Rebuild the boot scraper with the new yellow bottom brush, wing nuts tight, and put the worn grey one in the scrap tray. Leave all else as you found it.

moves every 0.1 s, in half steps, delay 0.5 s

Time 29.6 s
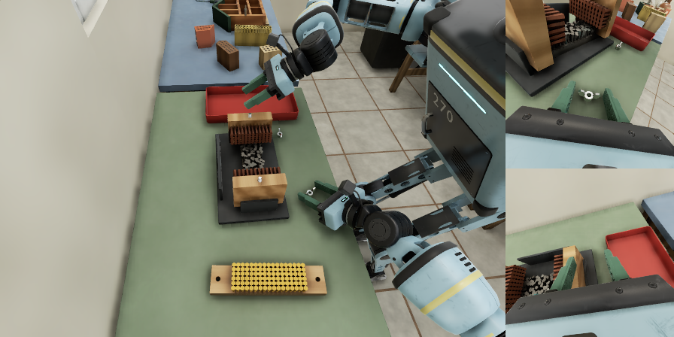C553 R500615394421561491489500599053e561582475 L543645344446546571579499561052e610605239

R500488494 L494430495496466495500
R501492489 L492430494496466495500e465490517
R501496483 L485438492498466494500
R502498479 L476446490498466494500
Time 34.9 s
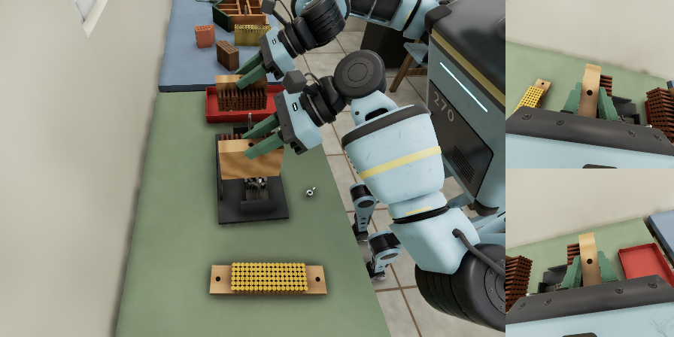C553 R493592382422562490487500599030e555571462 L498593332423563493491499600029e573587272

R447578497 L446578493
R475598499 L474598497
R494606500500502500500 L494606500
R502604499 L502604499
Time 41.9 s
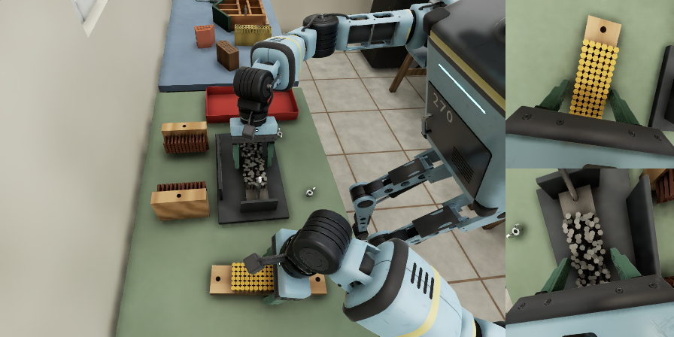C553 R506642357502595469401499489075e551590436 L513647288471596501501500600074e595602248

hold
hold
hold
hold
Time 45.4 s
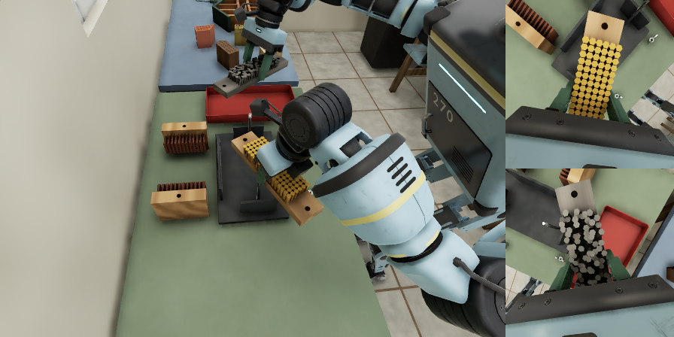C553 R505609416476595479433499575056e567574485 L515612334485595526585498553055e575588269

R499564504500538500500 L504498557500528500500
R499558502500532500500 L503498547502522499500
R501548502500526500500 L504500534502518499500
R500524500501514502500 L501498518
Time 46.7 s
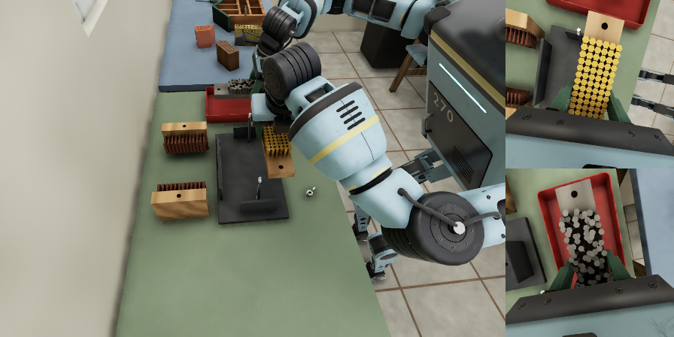C553 R504634428468595497489500599056e571582490 L517612361498595531600499509055e566586290

R501534502 L458502498
R501542504 L453504497
R501536502 L466512498
R501524502 L482516497
R502516499 L495516497
R502512499 L499514498
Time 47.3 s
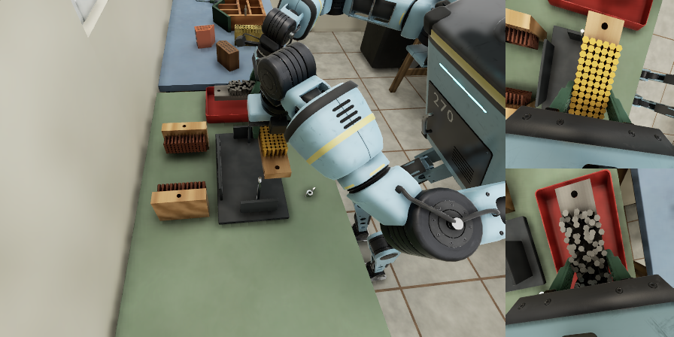C553 R504636428468595497489500599056e571583490 L514613361499595531600499508055e566585292

R500510500 L500514500
R500508500 L500512500
R500504500 L500506500
hold
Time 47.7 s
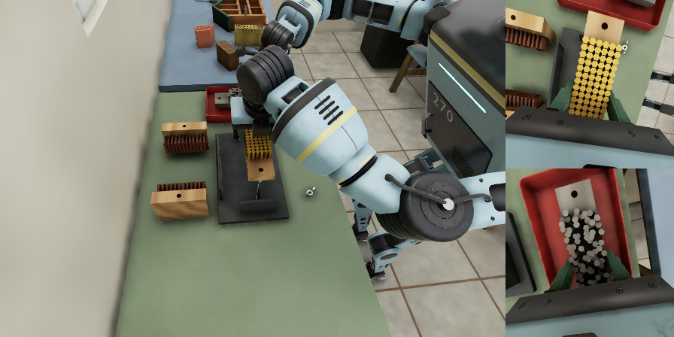C553 R504643429468595497489500599056e572586490 L507615360499595531600499508055e565584296

hold
R500500500500500500520 L500516500
L500536500
L499554498
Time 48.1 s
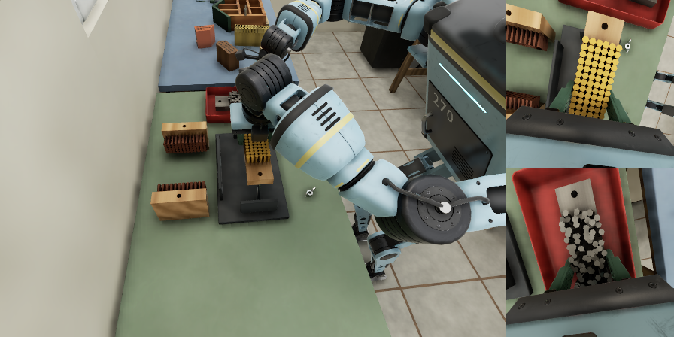C553 R504646429468595497489500599056e572587490 L506619360499595531600499508055e565586296

R500498500 L499562498
R500484500 L499568498
R500464500500502500496 L500566500
R502442499e502472506 L500558500
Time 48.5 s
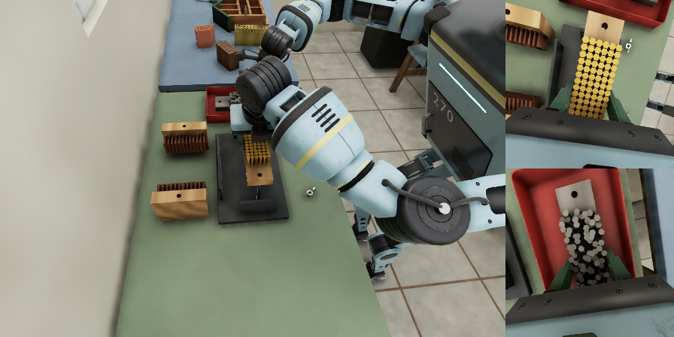C553 R504646429469595497489500599064e571587490 L506620360498595530600499508055e565586296

R502428499500500500494e502466506 L500548500
R500436500e501472502 L499534498
R500456500 L500520500
R500480500 L498510501498500501500
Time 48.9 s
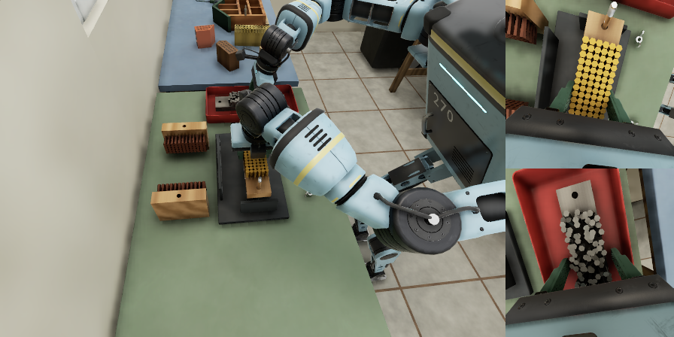C553 R504645429468595497489500599076e571587490 L507633360499595531600499509055e566593295

R500494500
hold
hold
hold
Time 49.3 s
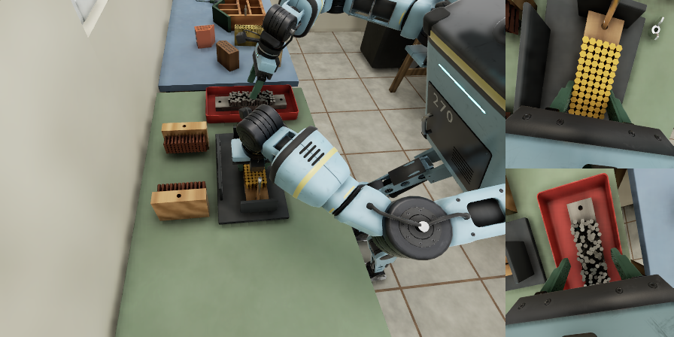C553 R504631429468595497490500599072e571581490 L507644360498595531600499509055e567599295

hold
L500500500500502500517
hold
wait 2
R500496500 L500488500
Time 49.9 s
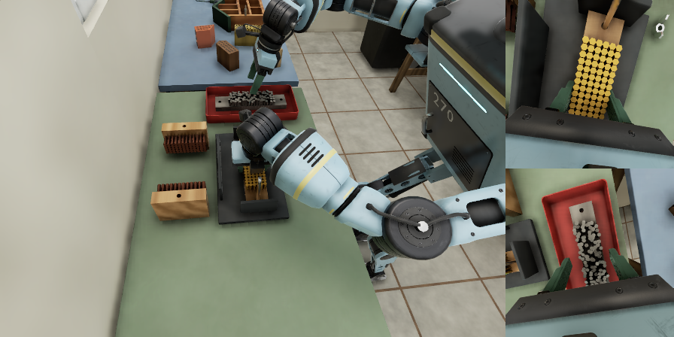C553 R504629429468595497490500599070e571580490 L507645360498595530600499509055e567599295

R498490501499500502500 L500466500
R495480497498500507500 L500438500500498500500
R491472492498500509500 L500414500
R483474484499500511500 L498400499503490503500
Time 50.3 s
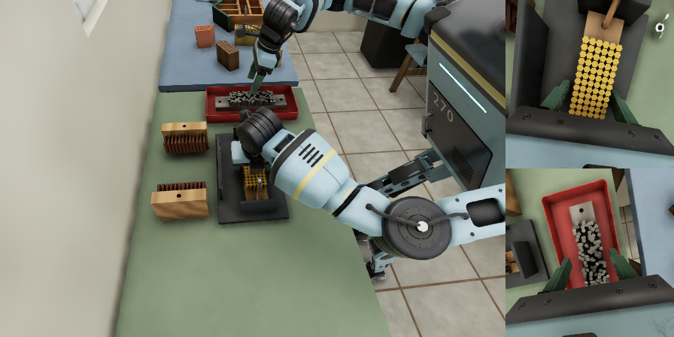C553 R504629429468595497490500599070e571580490 L506645360498595531600499508072e567599295

R471482471500500513500 L493398498506478507500
R463488461500500513497 L483418491507470510497
R461492459500500513500 L473450485509468510500
R459498460498498513500 L467476481509468510500
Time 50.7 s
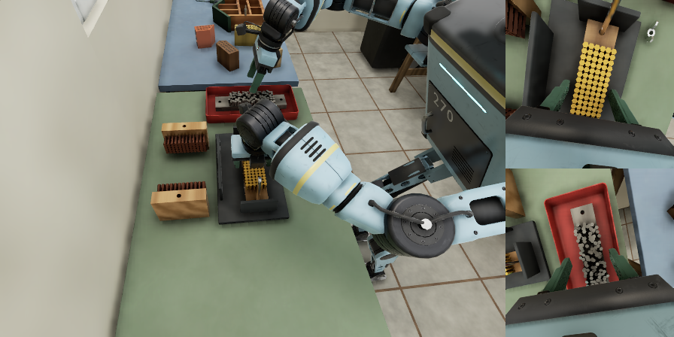C553 R504626429466594496490500599070e572579490 L506638360498595530600499509072e567596295

R458500458498498513500 L462488478510466512500
R458498458500500513497 L461494474510466512496
R460498458500500513500 L458498471510466512500
R461498459499500511500e479498464 L455498469510466514500
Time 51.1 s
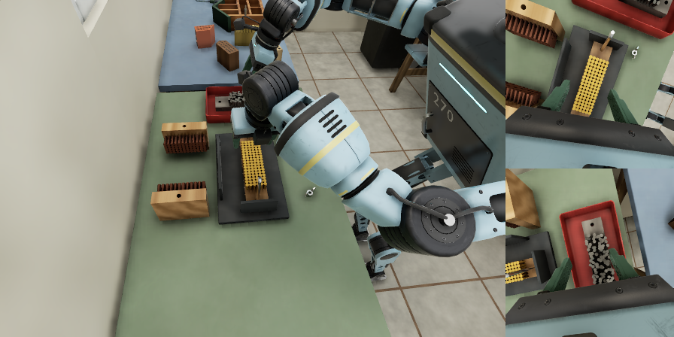C553 R498622423458591496490500599067e568578486 L504618359489594533597504523069e566587292

R459498460497500511500e478498463 L455498469510466514500
R458496458498500513496e480502462 L455496467510466512496
R460498458500500513500 L455496467510466512500
R461498459500500513500 L457496467508466512500
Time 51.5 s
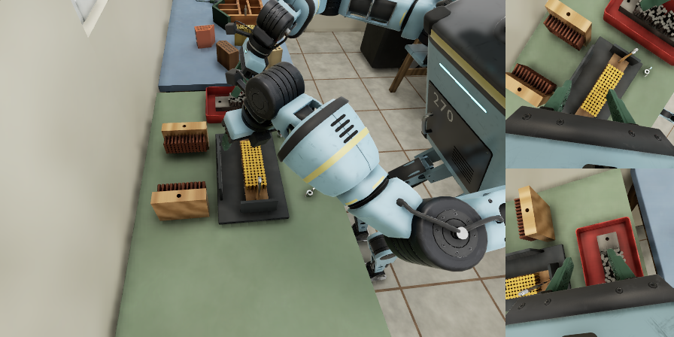C553 R489621414450586494489500599064e563579479 L497614355473590534588508547065e567587287

R461500459500500513500 L457498467508464512500
R459498460498500513497 L457498467510464512495
R460498458497500511500 L457498467510466512500
R460498458499500511500 L457498467510466512500
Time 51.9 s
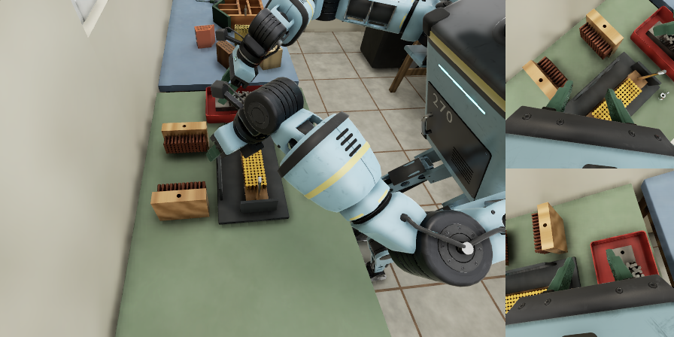C553 R481621405443582493489501599060e558580471 L487614348457585532572511569061e568589284

R460496458500498513500 L459498466508466514500
R461498461498500513496 L461500468508466514496
R461498461498500515500 L467502472510466512500
R464498463498500515500 L470512476510466512500
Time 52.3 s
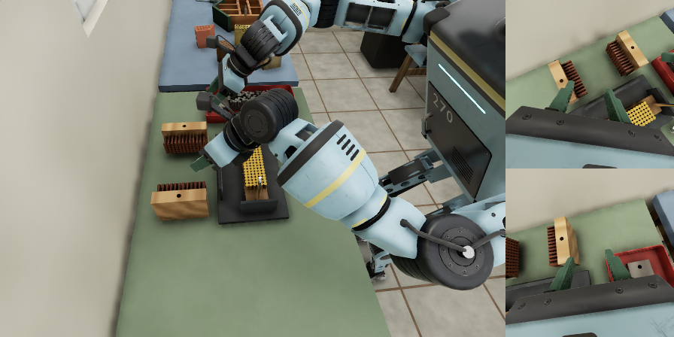C553 R472621396436576493489500599057e555581461 L477613341442578524550511586056e568590283

R470500469500500513500 L472524477508466512500
R479502479499500511500 L480536481507468510500
R489504491498500509500 L491540490507472510500
R497502497498498509500 L497532497505480509500
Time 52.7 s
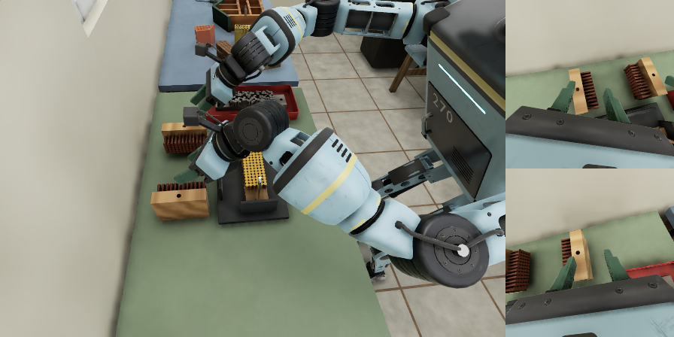C553 R463620386430570491489501599053e552582450 L468613333431571512526508596052e568591284

R500500500 L500516500
R500500500
hold
hold
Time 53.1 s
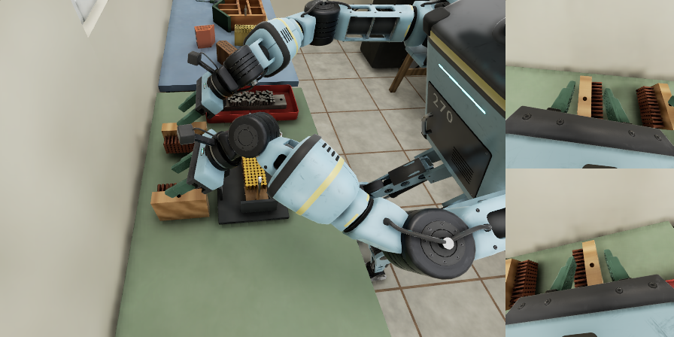C553 R457620379423563491488500599053e551584442 L462618328424565498500503600052e568594288

hold
hold
hold
R501520502501502498500 L501520498502500499500
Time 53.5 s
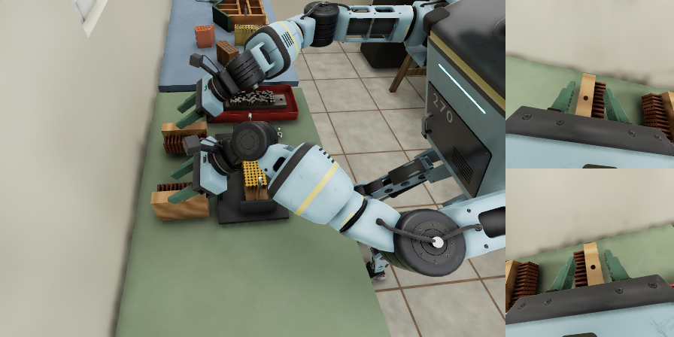C553 R456620379421560490488501599053e551585443 L462622328422562493491500600052e568598289

R501538502501502498497 L501538496502498499497
R500544500 L499544496
R500536500 L500536500
R501522502 L501522502
L500506500
L500498500
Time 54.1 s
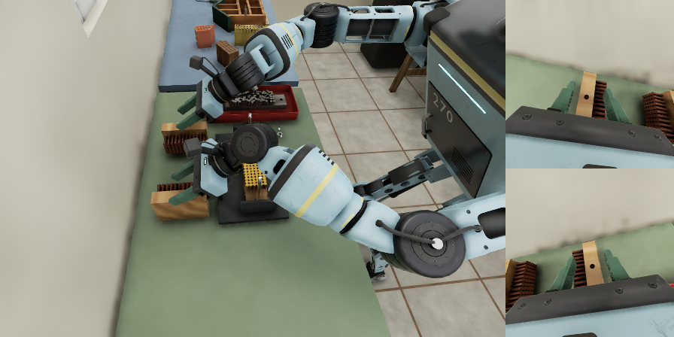C553 R456623379421561491488500599051e551586443 L462625328422563493491500600052e568598289

R500500500500502500470 L500500500500500500470
hold
hold
hold
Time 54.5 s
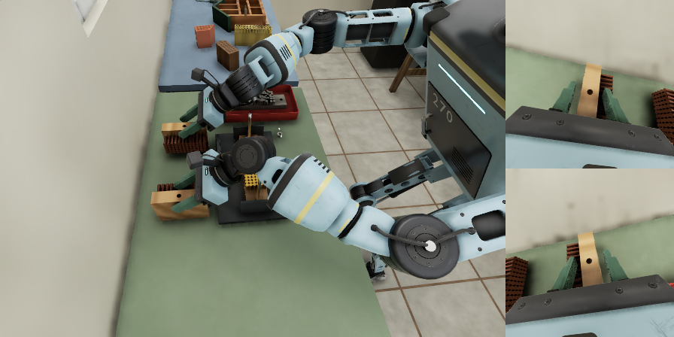C553 R456630379422561491488500599050e551590442 L462631328422563493490500600049e569602289

hold
hold
hold
hold
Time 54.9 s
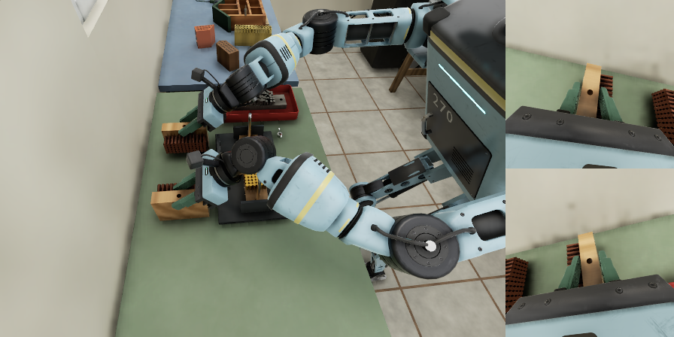C553 R456630379421561491489500599030e551590442 L462631327422562493490500600030e569602289

R500480500e499482502 L500480500
R500456500 L500456500
R499424498 L502424499
R504408499 L504406501
R504398499 L504396501
R510400499500498500500 L509396502502500499500
R532412501 L530412504
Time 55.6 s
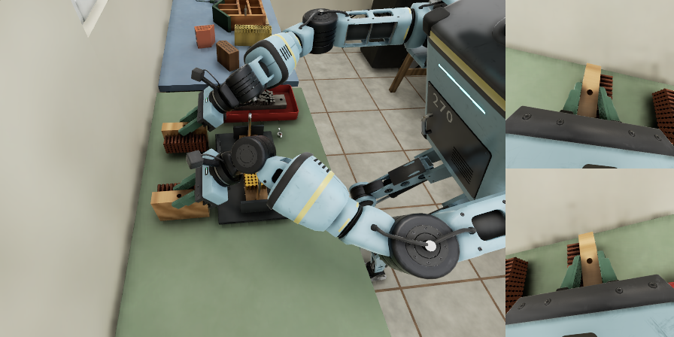C553 R456629379422561491489500599030e551588442 L462630327423563493490500600029e569602289

R557428504 L557426508
R581456505e512470555 L583456511
R595482505 L595482511
R600496506 L601500512
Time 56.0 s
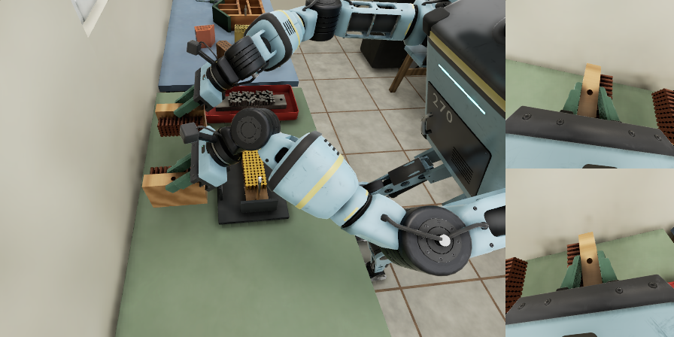C553 R457610379422561492489500599030e551579442 L462612327422563493490500600029e567593289

R600500506 L600502512
R600500506 L600502514
R593500506 L594502514
R575500505e508492521 L576502511e510496478
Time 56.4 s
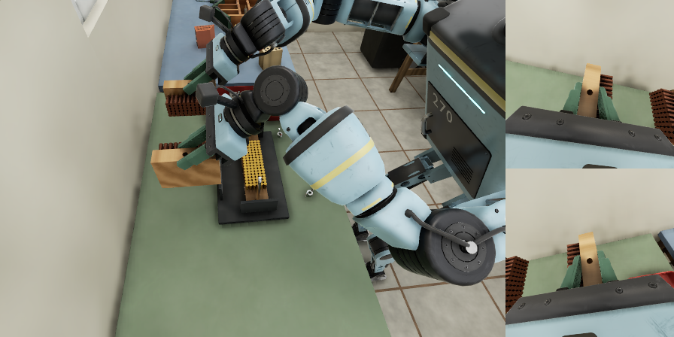C553 R468595380422561491488500599030e552571450 L473596329423563493490499600029e568587282

R549500504e506492513 L552502506e507480481
R523502501e502498506 L525502501e506484484
Re501500502
hold
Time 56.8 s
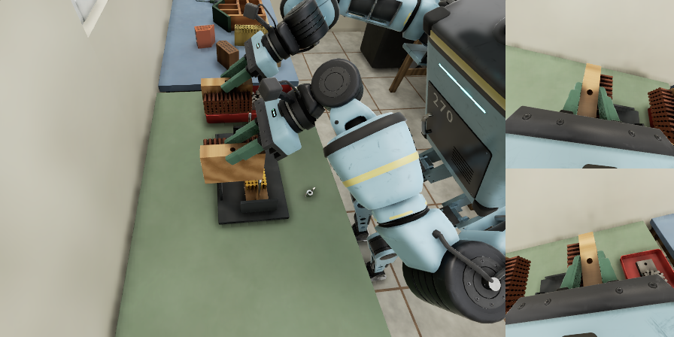C553 R490595382422561491488500599030e555570461 L495595332422563493491499600029e573591274

hold
R502498499
hold
hold
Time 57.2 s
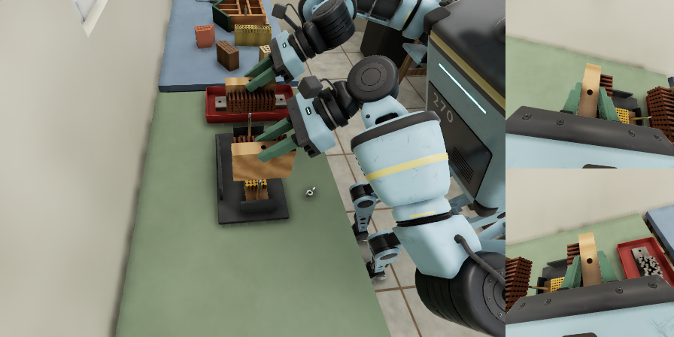C553 R501595383422562491488500599030e556569464 L507596333423563493490499600029e574589269

hold
R502506501501500502500 L501508504499500502500
R504514501502498501500 L501514504
R504516501 L501516504
R502512499 L502512499
R500510500 L502510499
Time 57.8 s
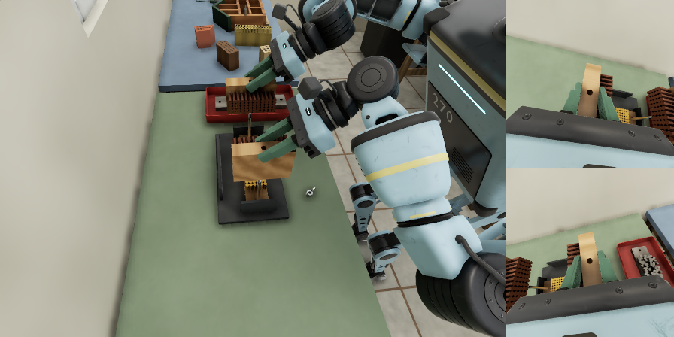C553 R501595383422562491489500599030e556569464 L507596333423563493490499600029e574589269

R500508500 L500508500
R502504501
hold
hold
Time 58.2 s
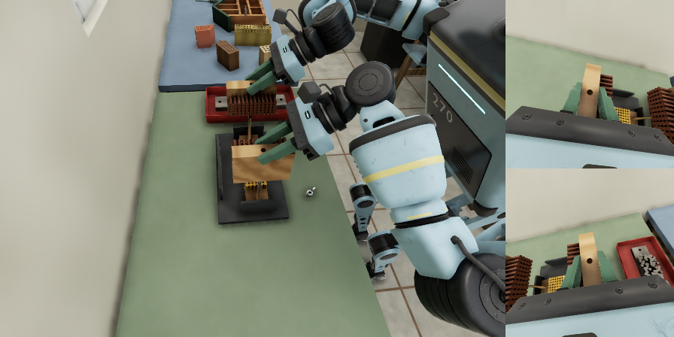C553 R502597383422562491488499599030e556570464 L507599333422562492490500600029e575591269

R500500500
R500502500 L502502499
R502514499 L502516499
R502530499 L500530500
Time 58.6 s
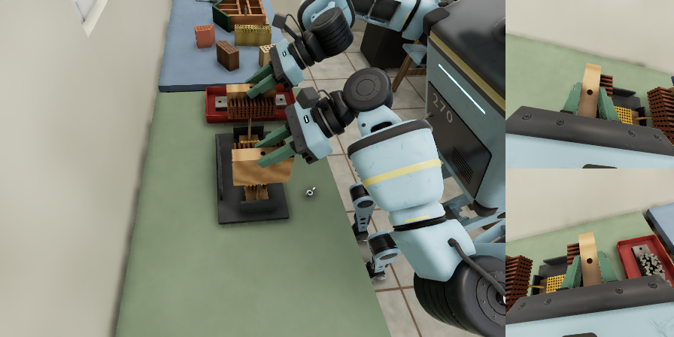C553 R502599383422562491488499599030e556572464 L507601333422562492490500600029e575592269

R500544500 L500544500
R500550500 L500550500
R500554500e499524498 L500554500
R500554500e500522500 L500554500
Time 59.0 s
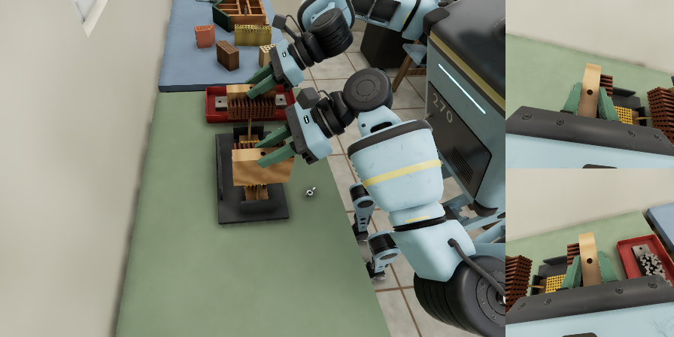C553 R502600383422562491488499599030e556572464 L507601333422562492490500600029e575592269

R500548500e499524498 L500548500
R502544499e499524498 L502544499
R502530499501500502500e500514500 L502530499
R501520502 L502520499
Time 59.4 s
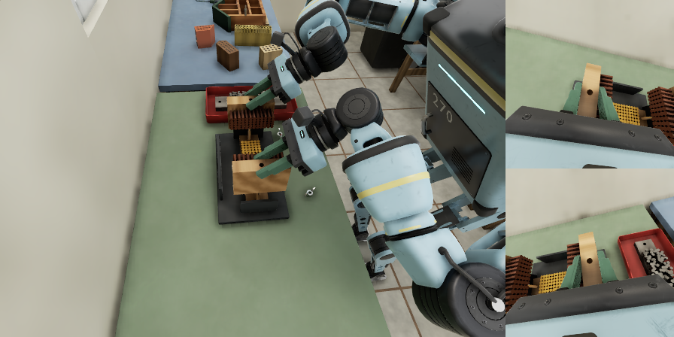C553 R502610383422562491488499599030e556577464 L507611333422562493490500600029e576597268

hold
R500502500 L500502500
hold
hold
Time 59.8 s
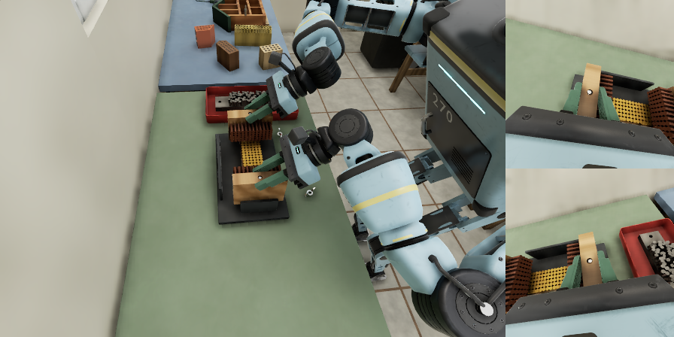C553 R502620383422562491488499599030e556582464 L507622333422562493490500600029e579603268

R502500499500500500520 L500502500500500500520
hold
hold
hold
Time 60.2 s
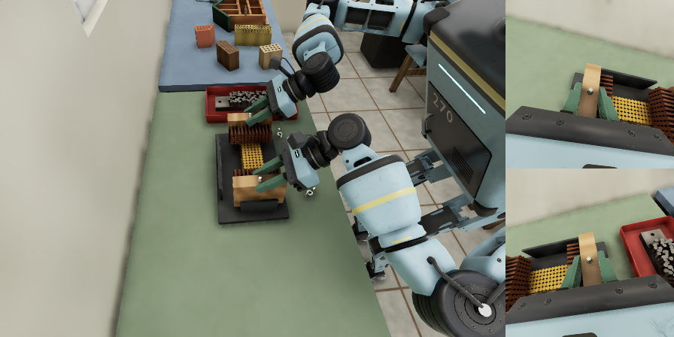C553 R502622383421561491488499599030e556583464 L507623333422562492490500600029e579604267

R500498500 L500496500500502500500
R500488500 L501480502498504499500
R501474502499500498500 L505460503496506495500
R510460505500500492500 L519456507495512489500
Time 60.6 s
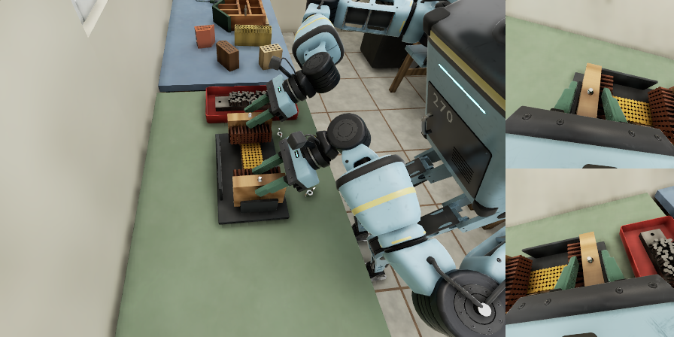C553 R502622383421561491488499599050e556583464 L507623333422562492490500600050e579604267

R519456507502500485500 L530462510493518483500
R524472510502500479500 L536478510491522478500
R526490511503500474500 L537492512491526476503
R529500512502500472500 L539500513491526476500e500476492
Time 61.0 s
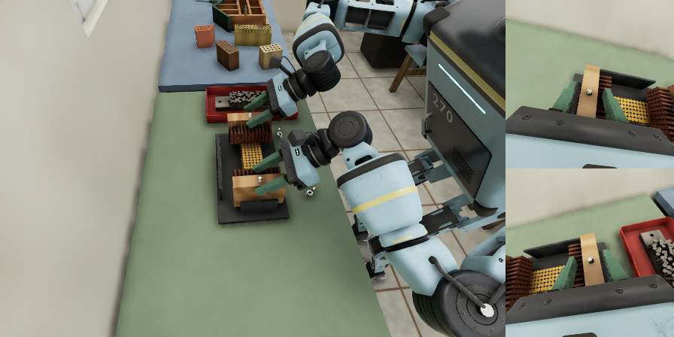C553 R502620382422561491488499599050e556583464 L507621334423563493492501600049e579603267

R531500512502500472503 L546504514491526476500
R536502514502500472500 L550504514489526476500
R538504516502500472500 L553504516489526476500
R538506516504502472500e502492508 L553504516491526476500
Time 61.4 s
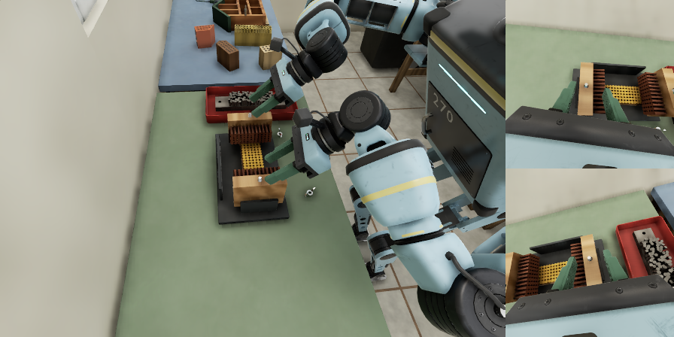C553 R506613384430571492488499599050e556578465 L514614336431573500507507600051e578597266

R537510514502502472500e503488503 L550506514491526476500
R535514513502500470500e503496503 L548510513488526474500
R531516512502500472500e501504502 L543514512488526474500
R531532514504500472500 L540528509490526474500e493494506
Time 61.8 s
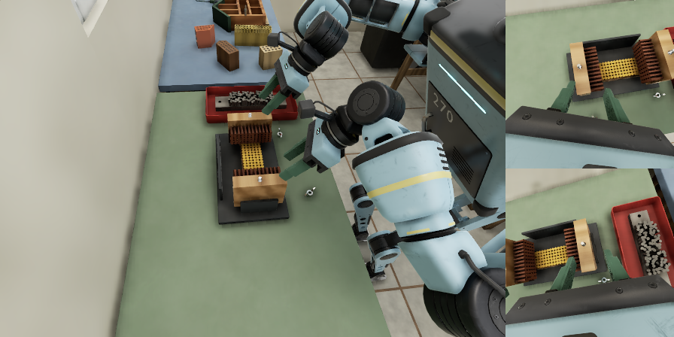C553 R513614387446584493487500599053e557576467 L524615338446584506528511595052e577593265

R528538510503500474500 L535530506491526476500e496484501
R521554508503500474500 L528542504489526478500e497492503
R514574506503500474500 L522562504489526476500e495518512
R509578503501500475500 L513574502491526476500
